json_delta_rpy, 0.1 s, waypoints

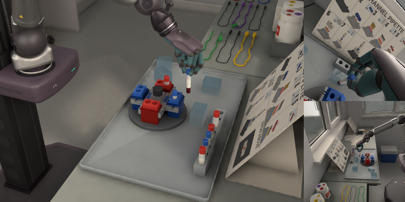R 618 7 178, 4 0 -100, 100 1 4, 6, tips 15 34 124, 23 55 125, 6 54 125, -10 41 58, -22 41 52. Base. Camera 882 -968 778, -30 76 -58, 93 36 -1

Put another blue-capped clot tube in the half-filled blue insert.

{"arm": {"position": {"x": -34.9, "y": -3.4, "z": -0.2}, "rotation": {"roll": -0.3, "pitch": -0.2, "yaw": 0.0}, "grip": 0.00, "thumb": {"thumb_x": 1.0, "thumb_y": 10.6, "thumb_z": -2.9}, "index": {"index_x": -1.4, "index_y": -6.5, "index_z": -2.3}, "middle": {"middle_x": -0.1, "middle_y": -4.7, "middle_z": -2.2}, "ring": {"ring_x": -1.0, "ring_y": 0.9, "ring_z": -1.7}, "little": {"little_x": 0.0, "little_y": 0.9, "little_z": -1.8}}, "base": {"forward": 0.0, "left": 0.5, "turn_left": 0.0}}
